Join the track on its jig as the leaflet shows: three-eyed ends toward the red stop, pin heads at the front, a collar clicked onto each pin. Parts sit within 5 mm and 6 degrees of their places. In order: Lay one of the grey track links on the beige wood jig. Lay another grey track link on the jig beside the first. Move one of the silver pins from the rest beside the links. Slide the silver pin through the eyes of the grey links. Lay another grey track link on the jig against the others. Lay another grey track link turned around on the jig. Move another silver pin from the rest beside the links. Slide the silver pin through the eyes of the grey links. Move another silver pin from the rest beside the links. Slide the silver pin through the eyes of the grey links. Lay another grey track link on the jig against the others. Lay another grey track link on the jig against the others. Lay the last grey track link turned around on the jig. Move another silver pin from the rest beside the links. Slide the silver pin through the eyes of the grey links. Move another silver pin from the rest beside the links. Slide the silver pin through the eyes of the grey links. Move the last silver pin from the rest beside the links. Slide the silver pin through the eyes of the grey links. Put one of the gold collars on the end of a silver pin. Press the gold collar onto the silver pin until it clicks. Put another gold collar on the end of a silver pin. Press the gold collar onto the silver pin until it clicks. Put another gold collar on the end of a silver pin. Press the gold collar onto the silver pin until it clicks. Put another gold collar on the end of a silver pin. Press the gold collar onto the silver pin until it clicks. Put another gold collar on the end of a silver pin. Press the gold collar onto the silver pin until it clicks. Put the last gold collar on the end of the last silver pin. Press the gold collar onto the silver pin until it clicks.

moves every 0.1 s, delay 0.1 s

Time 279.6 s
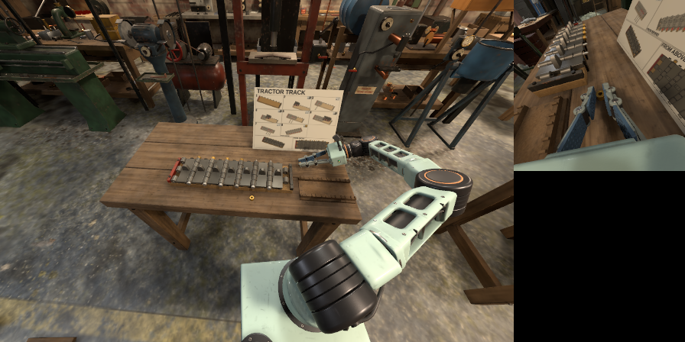C550 R555651393412546509510500599017e609583305

R484481503498512489500
R482489503497513488500
R483495502497514488500
R483498503496514489500
R483498503495514489500
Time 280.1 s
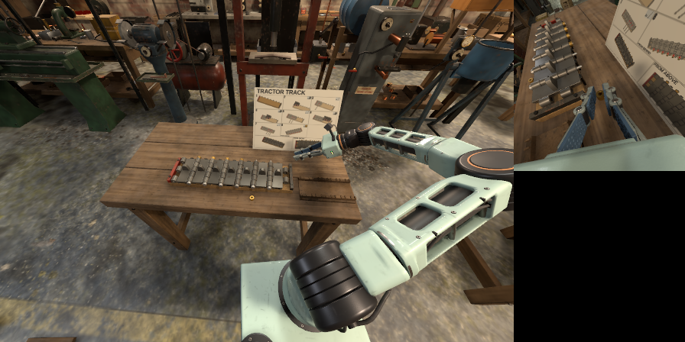C550 R547644394428564526533500594017e606558298

R483500503495514488500
R482499503494514488500
R482499502493513489500
R483500502492513489500
R483500502492514489500
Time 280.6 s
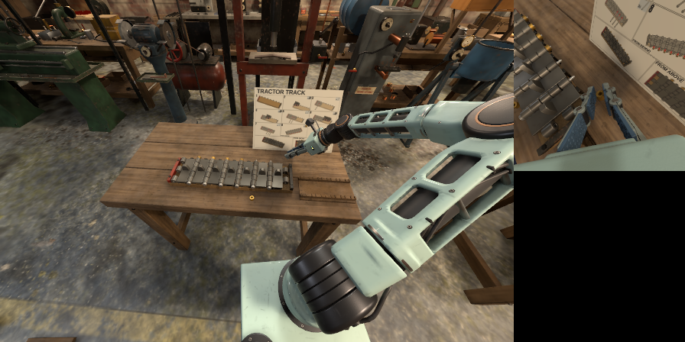C550 R537644396451581533557501582017e587534305

R482499503492514489500
R483498503491514490500
R482498503490514491500
R482498503490514491500
R482498502490514491500
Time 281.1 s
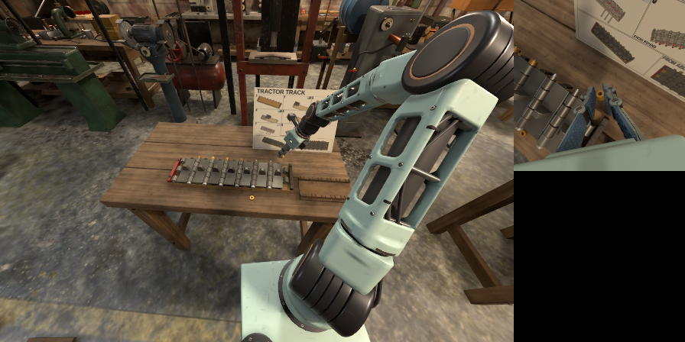C550 R527643398475593528577501564017e555521313

R483498502490514492500
R483498502490514492500
R482499502489514493500
R482500502488514494500
R482500502488514495500
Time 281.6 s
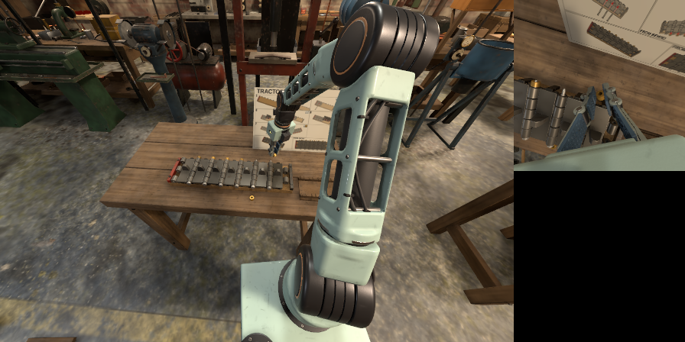C550 R517642399494599513591500541017e535523321

R482499502488513496500
R481499502488513496500
R482500502488514497500
R482500502488514498500
R481500502488514499500
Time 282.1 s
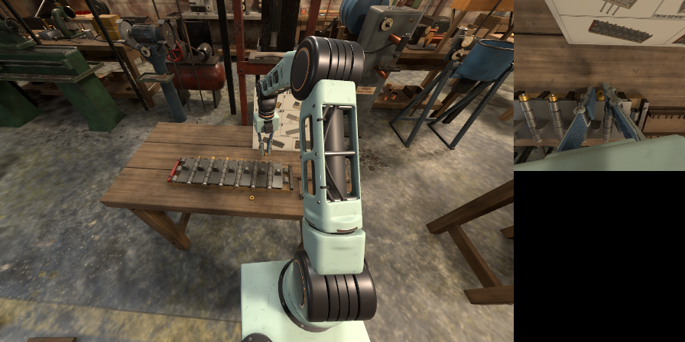C550 R507641400502599489599500515017e525534332

R482502502488514499500
R483504502488512500500
R487506502491509500500
R491507501494507500500
R495505500
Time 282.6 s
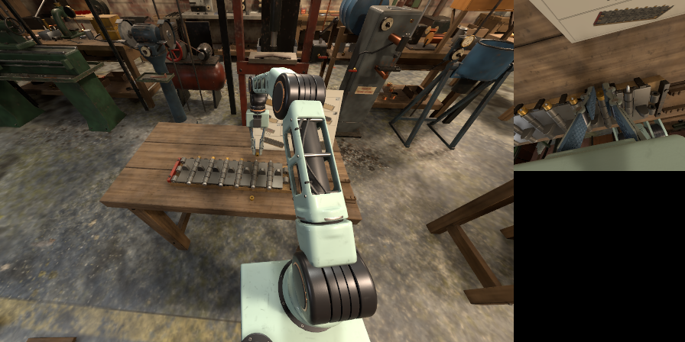C550 R498643401499595469600499493017e519551342

hold
R500500500500500501500
hold
hold
R501499497497500500500
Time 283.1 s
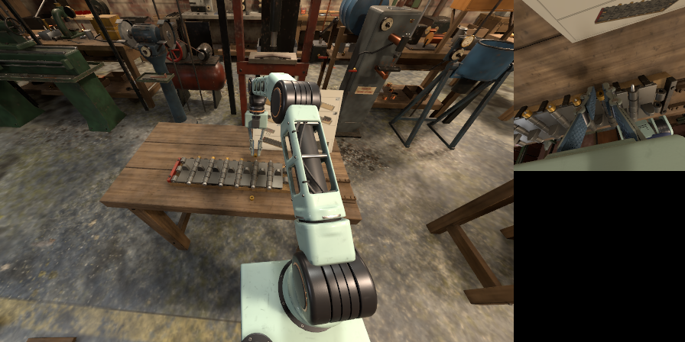C550 R498644401497595468600500491017e520551342

R501498493493499500500
R502499491491499501500
R501501492491499501500
R501505495494500501500
R500509497
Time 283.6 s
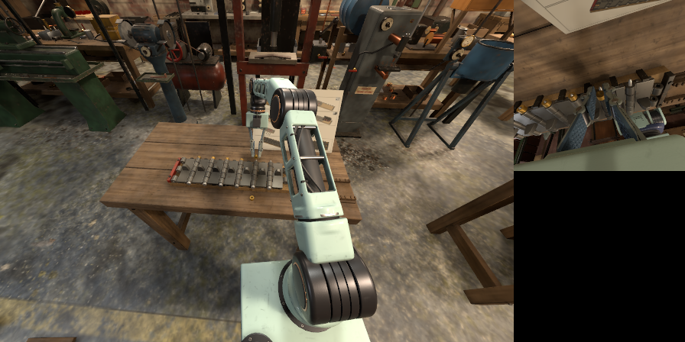C550 R498644398496590456600500493017e520560346

R500510499
R500509500
R501507500
hold
hold
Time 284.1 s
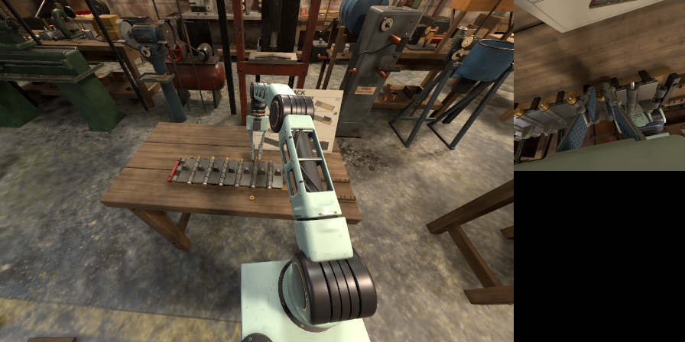C550 R498647397496589455600501492017e520561347

R501500504504500499500
R501497508509500499500
R501498512512500499500
R501501512513500499500
R500505506510500499500
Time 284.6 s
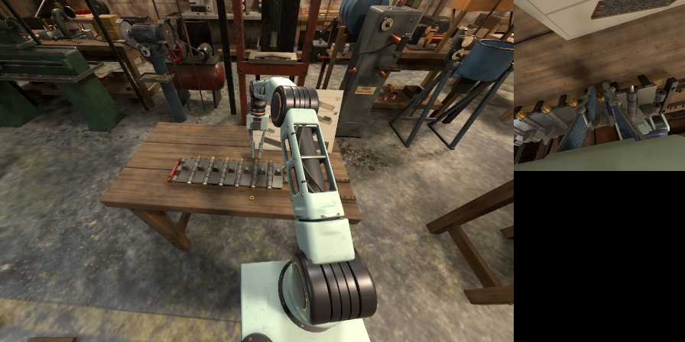C550 R499646401497594467600500492017e520551342

R500505499507500499500
R500504498
R500501500501500500500
hold
hold
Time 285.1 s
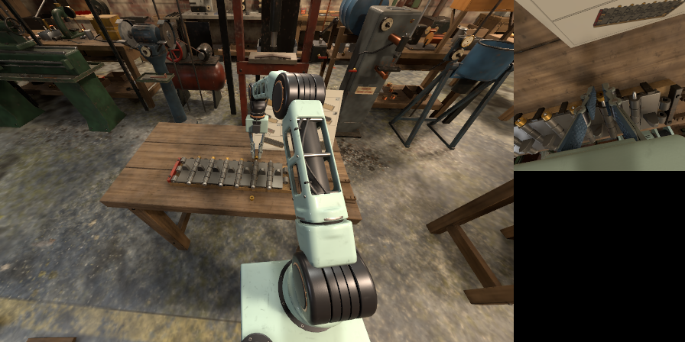C550 R499648401498597476600500492017e520547340

R500500498
R500500496
R500499496
R500499497
R500500497
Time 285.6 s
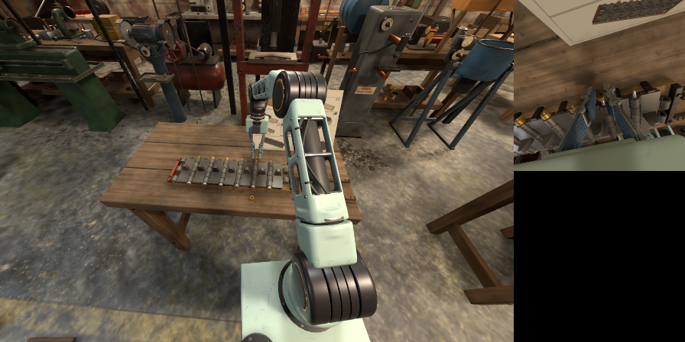C550 R499648400498597476600500492017e520545339

R500501497
R500501497
R500501497
R500502498499500500500
R499502499497500500500
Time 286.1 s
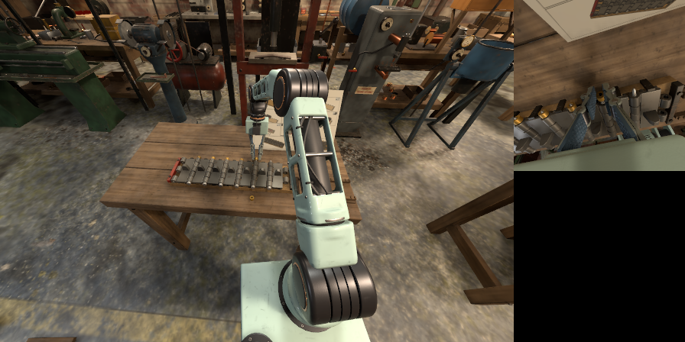C550 R499649398498597475600500492017e520545339

R499503499491500501500
R499504498487500501500
R500503497487500501500
R500502496489500501500
R500501496
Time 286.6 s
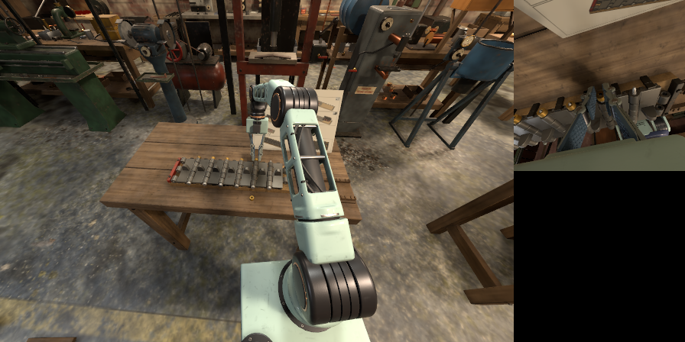C550 R499650397497591458600500492017e520560346

R499501497
R499499498507500499500
R500498499514500499500
R500498500515500499500
R500499501511500499500
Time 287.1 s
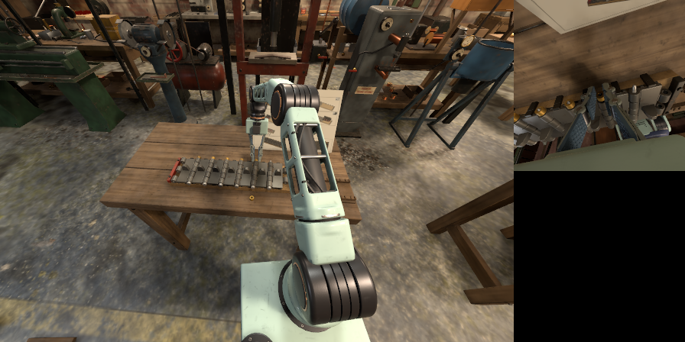C550 R498649396497595468600500492017e520547340

R500499502510500499500
R500499502509500499500
R500499502506500499500
hold
hold
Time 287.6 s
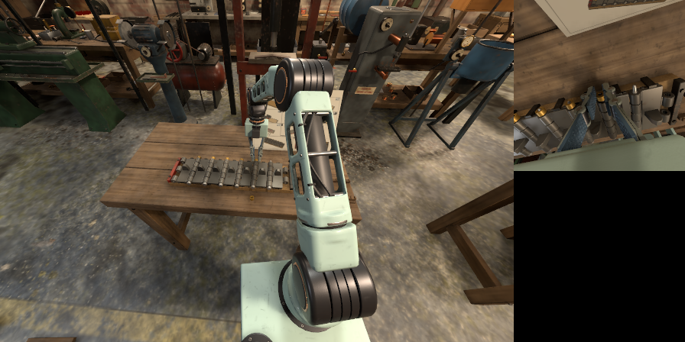C550 R498649396499598482600500492017e520538335

R500500501
R500500501501500500510
R500500500501500500508
hold
hold
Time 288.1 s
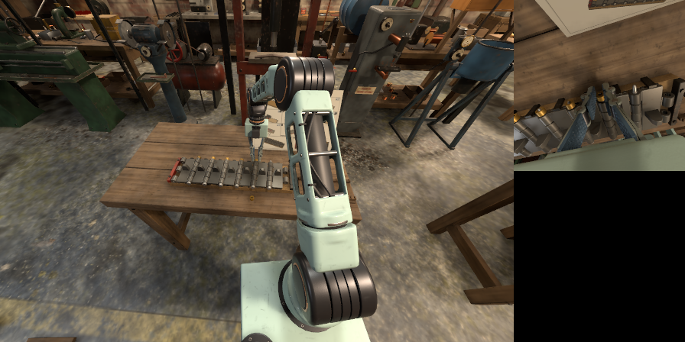C550 R498649396499598482600500492017e520538334

hold
hold
R500498500
R500491499505500500500
R500485498510500500500
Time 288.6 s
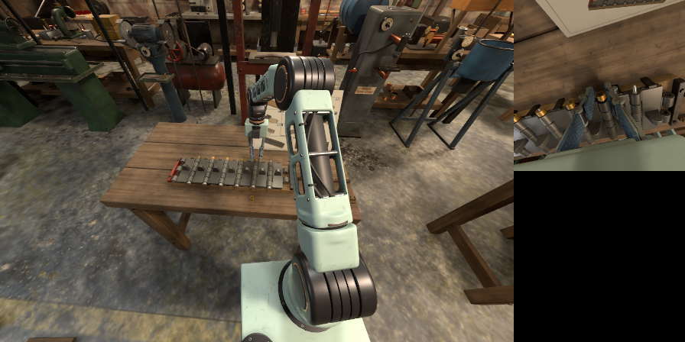C550 R498648396499599484600500492025e520535332

R500486496513500499500
R500492497513500499484
R500496497513500499500
R500498497512500499500
R500504498507500499500
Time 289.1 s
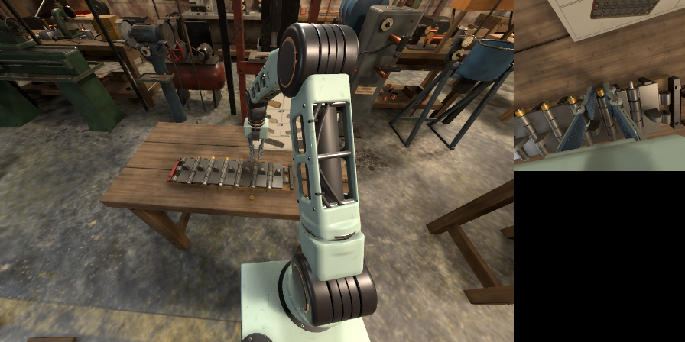C550 R498643394500600508600501492008e519522320

R499509500e501501502
R500513500
R500513499500500500500
R500514499
hold
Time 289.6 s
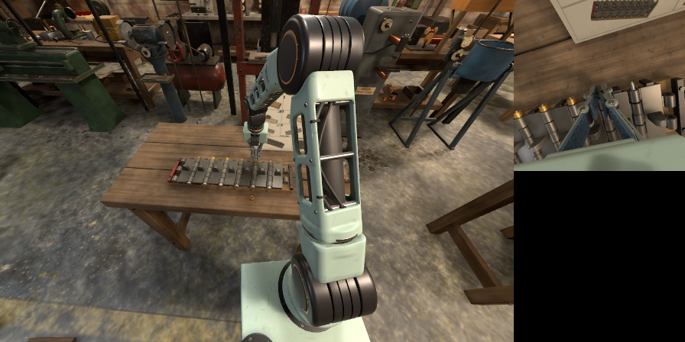C550 R498645395500599513600501492008e519522321

hold
R502515497500500508500
R503516495500500516500
R503517494500500519500
R501517494500499518500
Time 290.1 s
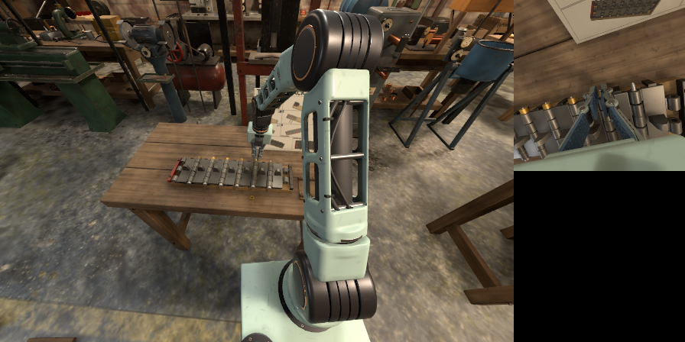C550 R499645395485598514598517492008e532521321

R499517495500499518500
R498516495499499516500
R494515495498500502500
R490514495497500488500
R489514495497499481500
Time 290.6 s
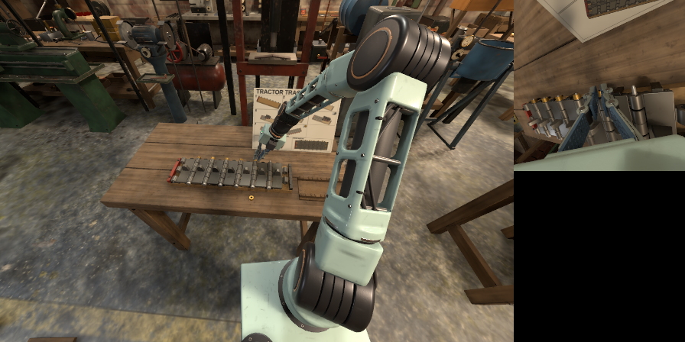C550 R500646395466593516593535493008e540523321

R491514495497499480500
R492515494497500480500
R493516494497500481500
R495516494496500481500
R496516494496500481500
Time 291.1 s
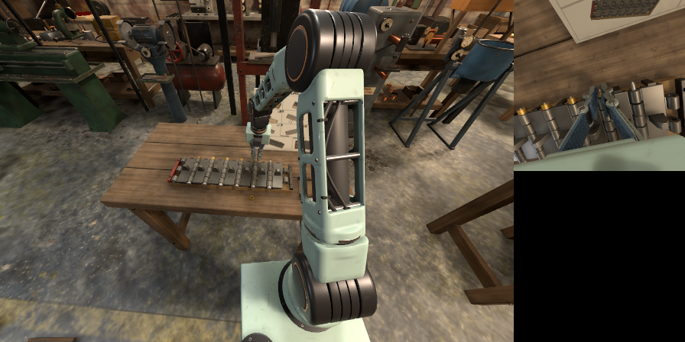C550 R498645394502599514600499492009e515522320

R497516494497500481500
R499516494497500481500
R500516494497501481500
R502516494497501484500
R506515494498500497500
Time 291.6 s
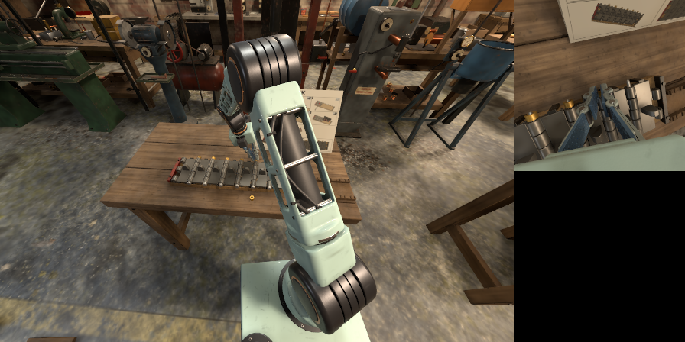C550 R496646394537592511593464492009e496531321

R510514494499500512500
R510514494499501519500
R509515494499501519500
R507515494499500518500
R506516494499500518500
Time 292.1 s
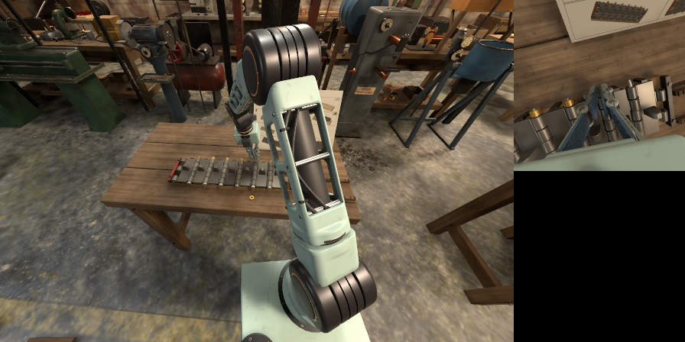C550 R497645394513598513599488492009e513523319

R505516494498500518500
R504516494498500517500
R502517494499500518500
R500516494499500515500
R496516494498499502500
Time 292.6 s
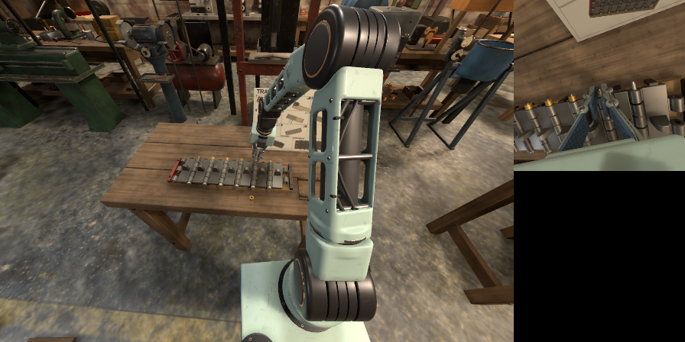C550 R499646394478596516597524493009e535521320

R493514495497499487500
R493508498496500481500
R496502501497500482500
R498500502498500489500
R499500502500500496517
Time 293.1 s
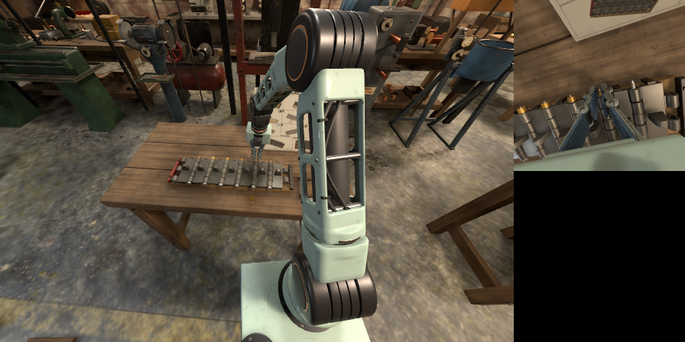C550 R498645393499599512600502493008e519522319

R501501501
hold
hold
hold
R500503500
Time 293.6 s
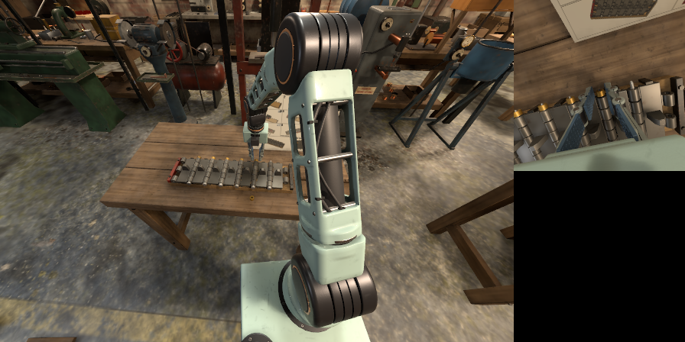C550 R498645394501599512600500492025e518522319

R500505500
R500506500
R500504500
R500502500
hold
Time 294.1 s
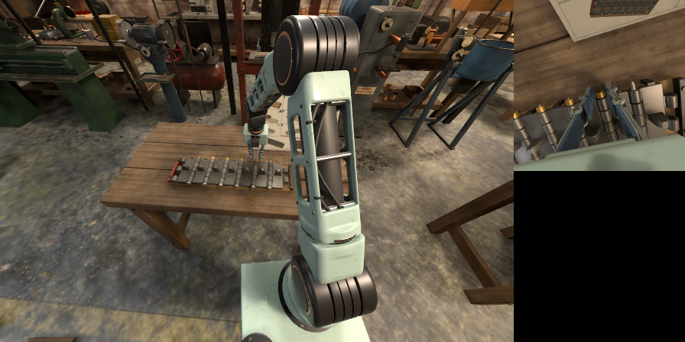C550 R498647394501599512600500492025e518522320

R500501500500500500475
hold
hold
hold
hold
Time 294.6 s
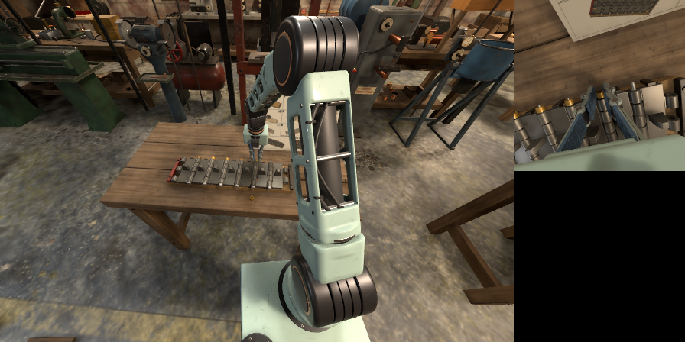C550 R498647394501599512600500492017e518523320

hold
hold
R500500502
R500500504
R500500505
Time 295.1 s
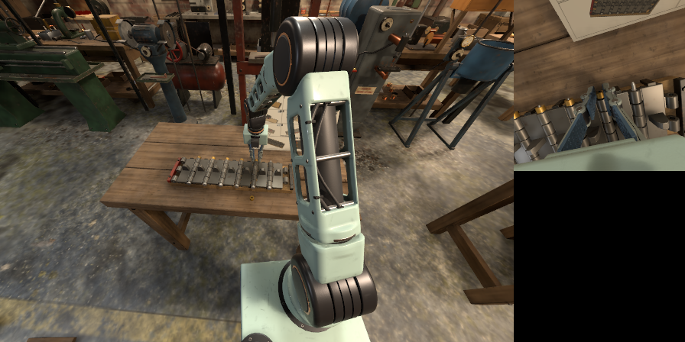C550 R498647394501599512600500493017e518523321

R501499506
hold
hold
R500499503
R500499502501500500510
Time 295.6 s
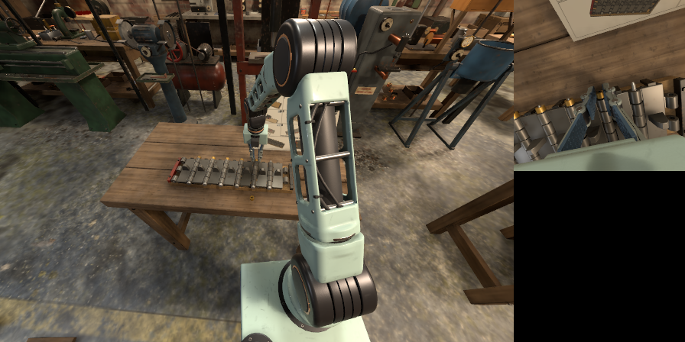C550 R498647394501599511600500493017e518523321

R500500501501500500508
R500500501
hold
R500498500
R500490501
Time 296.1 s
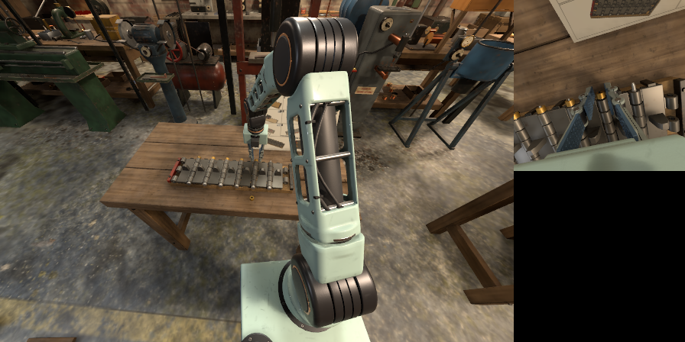C550 R498647394501599512600500493025e518523320

R500479502
R500471503
R501470502
R501474501
R500482500
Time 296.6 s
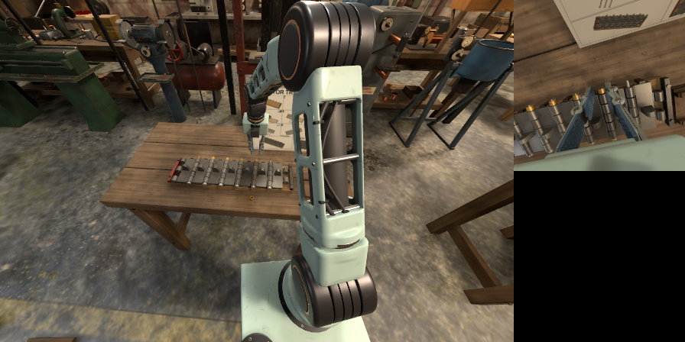C550 R498633395501599512600500492025e519518315

R500492500
R500498501
hold
hold
hold
B499496500
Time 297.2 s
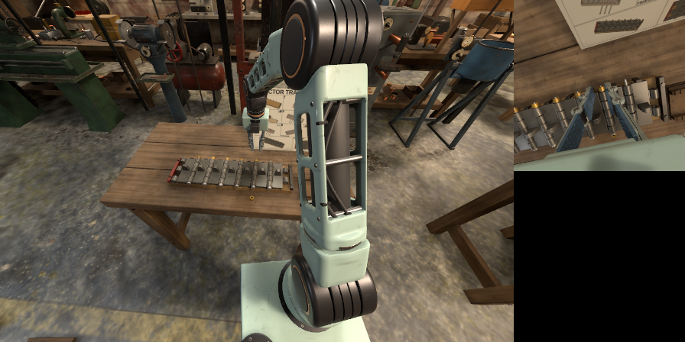C550 R498631395501599512600500493025e520518314

B498488500
B497480500
B496474500
B495471500
B495471500
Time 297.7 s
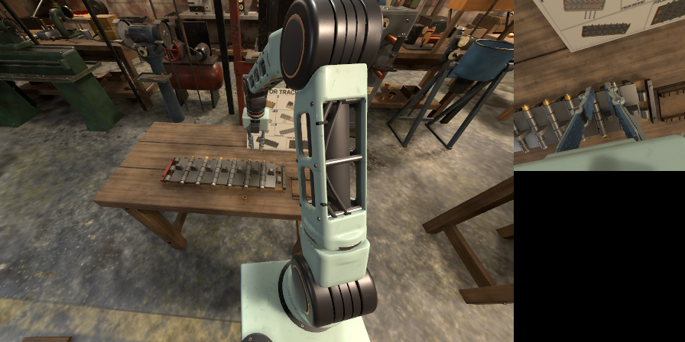C550 R498631395501599512600500492025e520518314

B495474499
B496480499
B498488500
hold
hold
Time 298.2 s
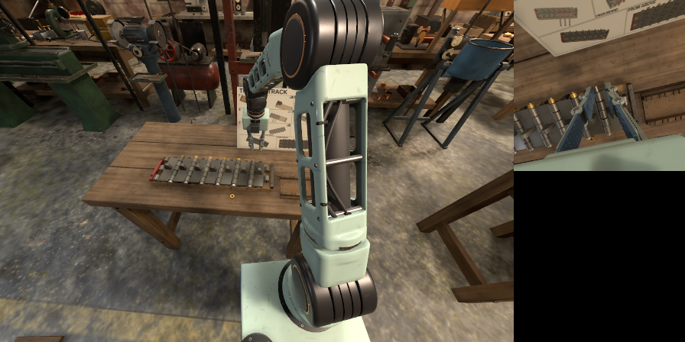C550 R498631395500599512600500493025e519518314

hold
hold
hold
hold
R493501497504503500509
R485501494507506499500
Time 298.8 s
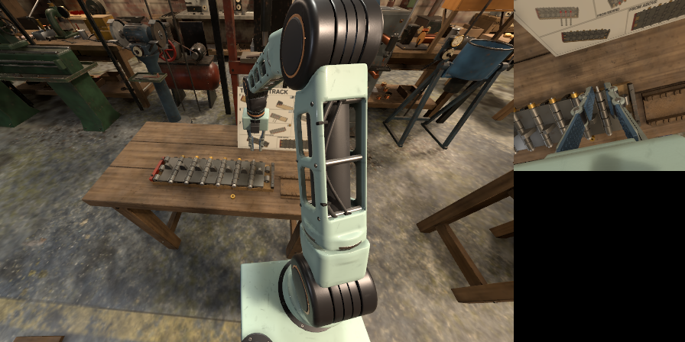C550 R498631395501599513600500492025e519517313

R479501489510508498500
R476502487512509498500
R476502483513510497500
R477502480513511496500
R478503476513511496500
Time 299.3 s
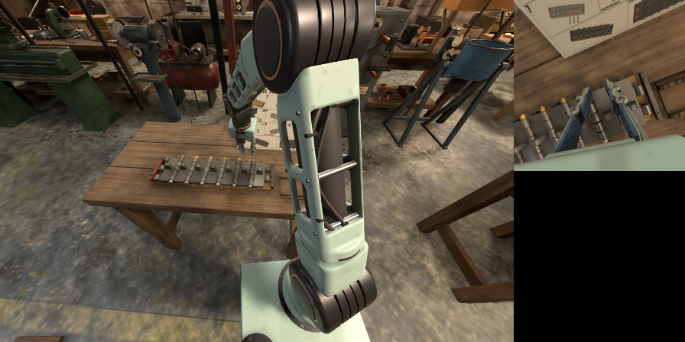C550 R486632388508594533597500475034e506512300

R481502472513510496500
R483502465513510495500
R485502459512511494500
R488502456511511494500
R491502454511510494500
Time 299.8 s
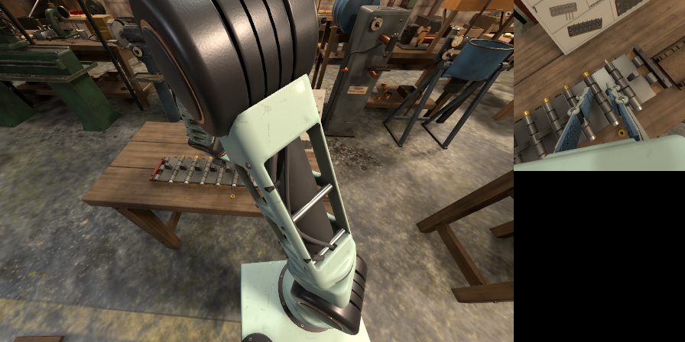C550 R477633369524583551590500457034e490512280

R493503455510509494500
R494505459509508495500
R496508469506506496500
R497509480503504497500
R499507491
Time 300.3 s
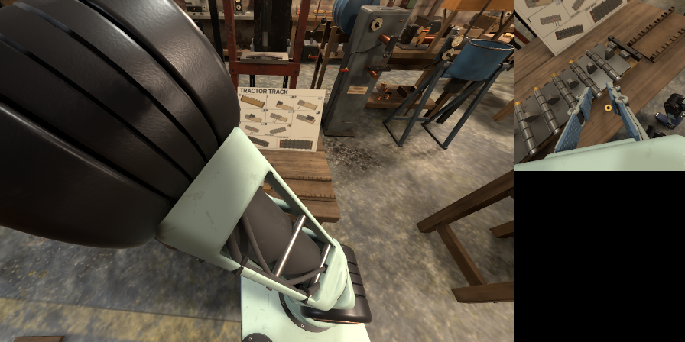C550 R473636348539571559584500445034e480516268

R499503498500501500500
hold
hold
R499506499503500498500
R499514498507500495500
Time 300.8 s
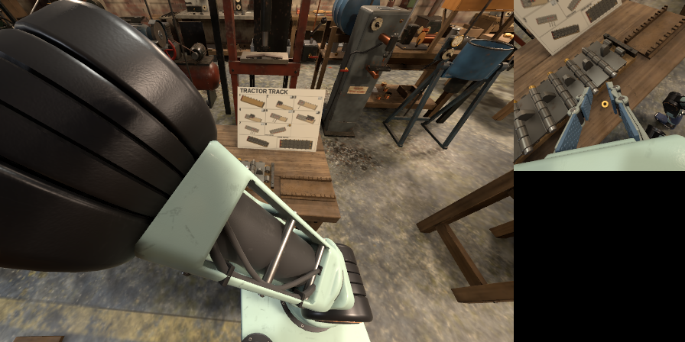C550 R473637347540570559583500444034e477518267

R497521497510500493500
R497523497512500492500
R498523497511500492500
R498520498509499494500
R499516498507499496500
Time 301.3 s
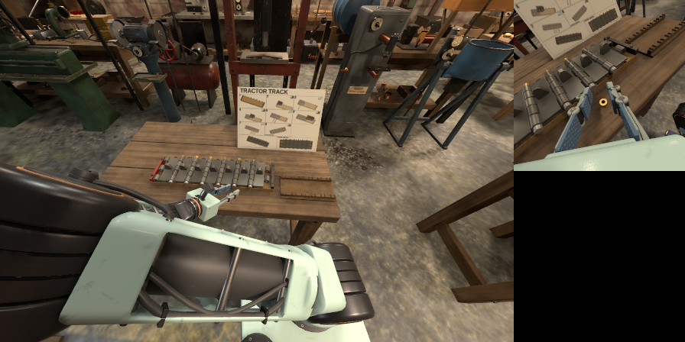C550 R472649345549551571582500443034e457538258

R499513498504500497500
R500512499502500499500
R500510501
R500506500
hold
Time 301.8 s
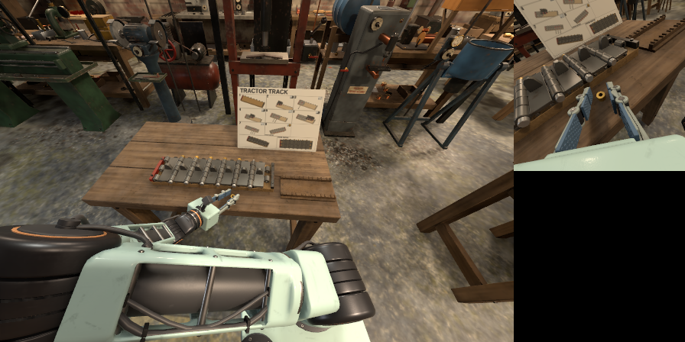C550 R471656345550545574583500444034e452546256

hold
R500500500500500500466
hold
hold
hold
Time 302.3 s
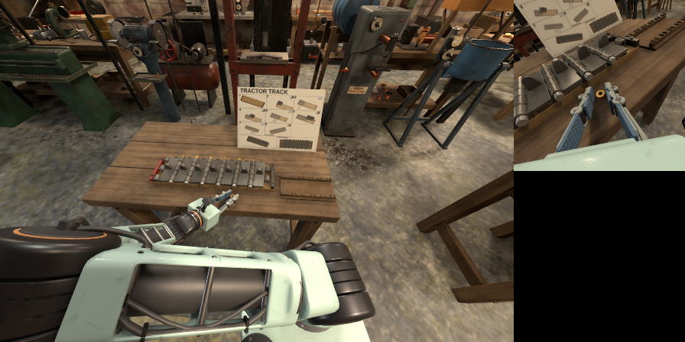C550 R471656345550545574583500444019e452546256

hold
hold
hold
hold
R500485501
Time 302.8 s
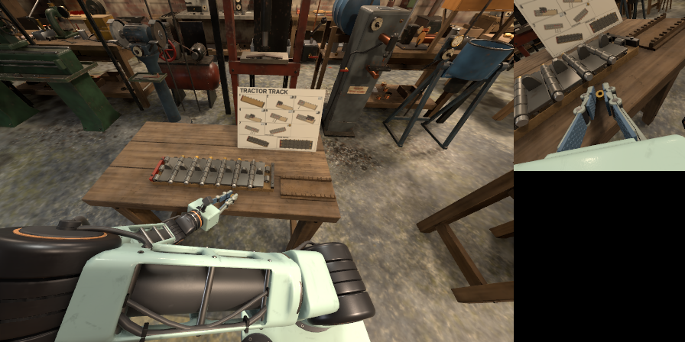C550 R471656345550545574583500444018e452546256

R498469503499500500500
R495461511496499502500e528458514
R490461522493497504500e534456522
R485471535489496507500e532464530
R480484543486495508500
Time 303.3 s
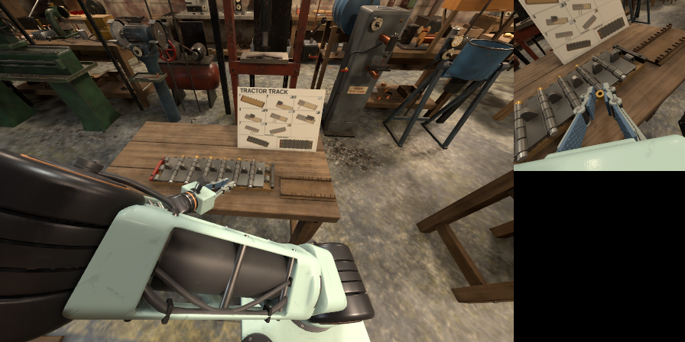C550 R467638354544556570585500447018e466527265

R478491547485493508500
R478493546485493509500
R480492545485493509500
R482493545484493509500
R485493542484493508500
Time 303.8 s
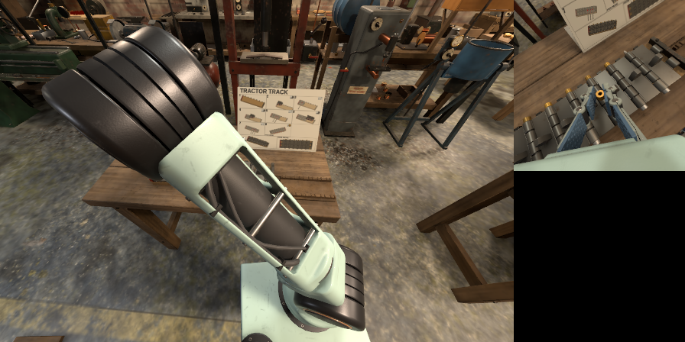C550 R456633380526580554591499458018e480521289

R489493538484493508500
R494493534484493508500
R499494531484493507500
R505493527483493507500
R511494522482493506500
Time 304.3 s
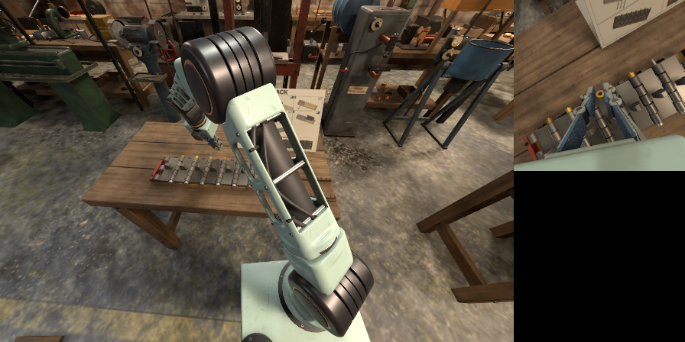C550 R454628398510595528595499469018e493526313

R518493517483493506500
R525493513483493505500
R535493506483494504500
R543493500482494504500
R548493497482493504500
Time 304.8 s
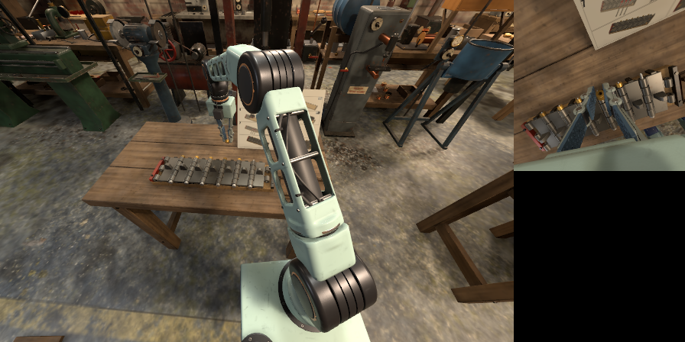C550 R471624404499600497598500482018e507535329

R550495496482493503500
R549506495483494501500
R543520495485495500500
R528536496490497500500
R512544498495498500500
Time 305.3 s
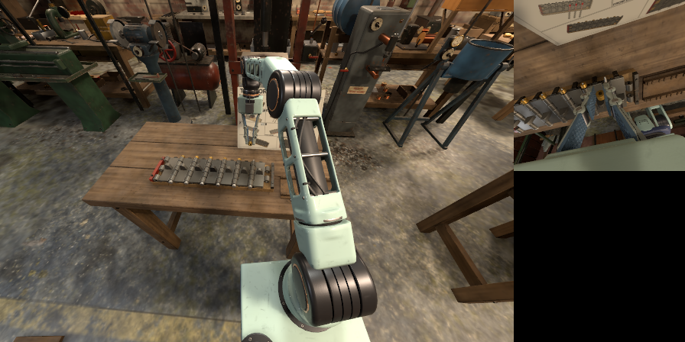C550 R494631402497595469600501492018e518548340

R504539499
R501527500
R500514500
hold
hold
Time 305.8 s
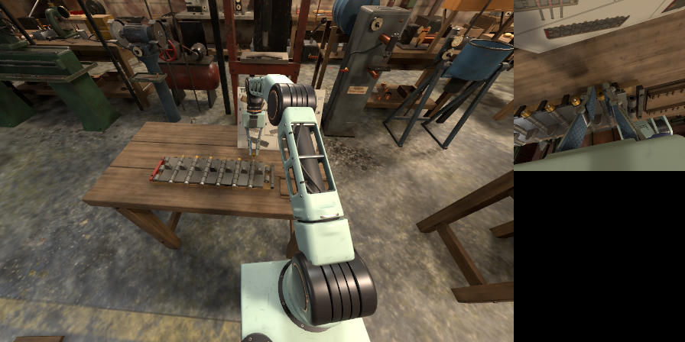C550 R495644402498595468600500493018e518553343

hold
R500499495496500500500
R500499491492500500500
R499500491491500501500
R499501492492500501500
